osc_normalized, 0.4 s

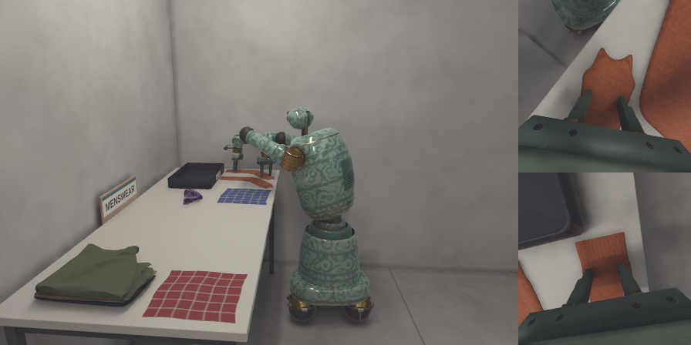R 728 -87 796, 14 5 -99, 41 -91 1, 44. L 470 -67 796, -1 1 -100, 58 81 0, 46. Base. Camera -699 2026 1436, 49 -84 -25, -86 -50 0

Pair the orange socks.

[0.003, 0.006, -0.021, 0.000, 0.000, 0.000, 0.20, 0.003, -0.001, -0.025, 0.000, 0.001, -0.014, 0.18, 0.000, 0.000, 0.000]
